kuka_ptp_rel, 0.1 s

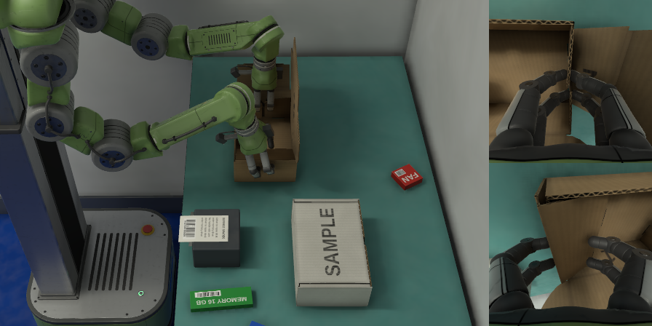R joints -7 -11 42 85 147 119 61, 532 -111 64, 32 16 -94, 1 99 17, 48, tips 18 -32 131, 18 32 130, -18 32 131, -18 -32 130. L joints -12 1 52 54 127 136 49, 533 111 51, 0 3 -100, 2 100 3, 0, tips 18 3 144, 18 -11 146, -18 -6 145, -18 7 145. Torso joints 703. Base. Camera 465 -1310 1355, 1 68 -74, 100 -1 0

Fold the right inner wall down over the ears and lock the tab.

R: PTP_REL {A1 -1.85, A2 -0.81, A3 -0.58, A4 1.00, A5 -2.16, A6 -2.48, A7 1.98}
R: GRIP(48.4)
